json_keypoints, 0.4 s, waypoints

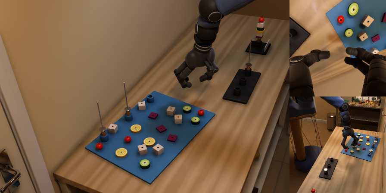R 309 -978 114, 11 -25 -96, 97 23 5, 40, tips 0 -32 159, 15 31 160, -15 30 160. Base. Camera 545 177 897, -3 -81 -58, -99 9 -8
{"arm": {"points": [296.7, -947.7, 229.1, 280.1, -984.8, 112.2, 338.8, -970.7, 115.0], "thumb": [0.0, -32.3, 158.7], "index": [15.2, 30.7, 159.9], "middle": [-15.2, 30.4, 160.0]}, "base": [0.0, 0.0, 0.000]}

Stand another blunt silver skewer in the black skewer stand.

{"arm": {"points": [436.0, -895.2, 239.0, 420.0, -932.5, 122.1, 479.0, -918.3, 125.3], "thumb": [0.0, -32.7, 159.5], "index": [15.2, 30.8, 159.8], "middle": [-15.2, 31.4, 159.7]}, "base": [0.0, -0.1, 0.000]}
